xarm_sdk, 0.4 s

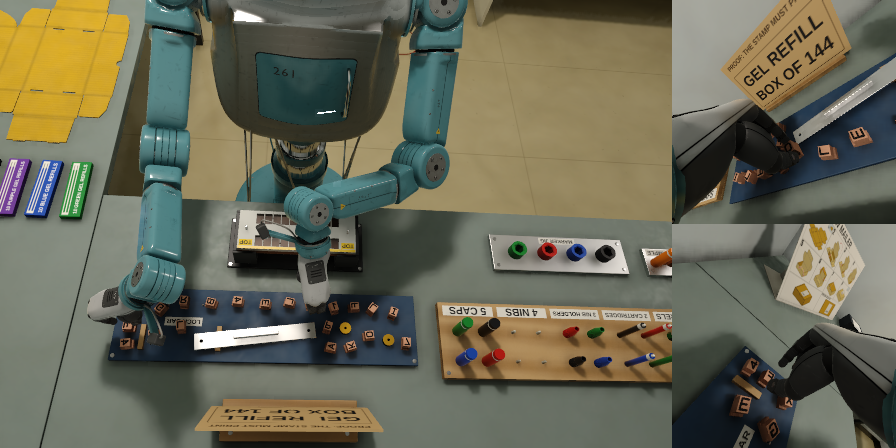R 591 -330 54, 0 0 -100, -1 -100 0, 14, tips 15 27 125, 15 67 126, 6 44 74. L 544 27 60, 0 0 -100, -96 -27 0, 5, tips 15 -32 124, 15 -60 126, 6 -44 70. Base. Camera 860 -15 1017, -46 9 -89, 0 100 10
right.set_servo_cartesian([591.5, -330.4, 54.0, 180.0, 0.3, -0.3])
right.set_gripper_position(122)
right.move_thumb(15.2, 26.6, 124.6)
right.move_index(15.0, 67.0, 125.7)
right.move_middle(6.4, 43.7, 74.4)
left.set_servo_cartesian([543.7, 27.3, 59.8, -179.7, 0.2, -74.2])
left.set_gripper_position(43)
left.move_thumb(15.2, -32.1, 124.3)
left.move_index(15.4, -60.3, 125.8)
left.move_middle(6.5, -43.6, 70.2)
base.move(0.0, 0.0, 0.0)

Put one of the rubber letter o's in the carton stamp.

right.set_servo_cartesian([591.4, -330.5, 53.8, 180.0, 0.3, -0.3])
right.set_gripper_position(127)
right.move_thumb(15.3, 26.2, 124.8)
right.move_index(14.7, 67.5, 125.8)
right.move_middle(6.3, 43.6, 74.6)
left.set_servo_cartesian([474.7, -8.6, 118.7, -179.4, 0.3, -81.8])
left.set_gripper_position(0)
left.move_thumb(16.0, -40.0, 122.0)
left.move_index(16.7, -53.0, 123.4)
left.move_middle(6.5, -43.6, 66.7)
